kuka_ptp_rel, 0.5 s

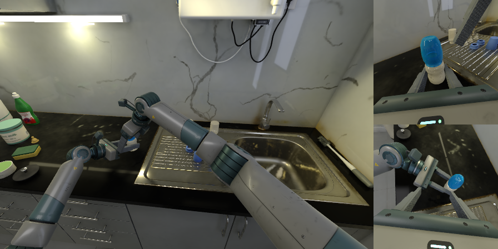R joints 72 -17 -59 59 -121 77 -6, 667 330 137, 17 51 -84, 95 -32 -1, 95. L joints 22 34 -1 91 -110 53 -36, 761 361 47, 79 -49 -38, -53 -85 0, 50. Torso joints 704. Camera 145 13 599, 83 9 -55, 10 -99 0

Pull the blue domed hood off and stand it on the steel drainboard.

R: PTP_REL {A1 -0.86, A2 -2.75, A3 -0.95, A4 -6.72, A5 -0.35, A6 -4.27, A7 -3.19}
R: GRIP(91.3)
L: PTP_REL {A1 -8.89, A2 1.04, A3 2.89, A4 8.75, A5 -0.18, A6 -1.09, A7 1.89}
L: GRIP(40.1)
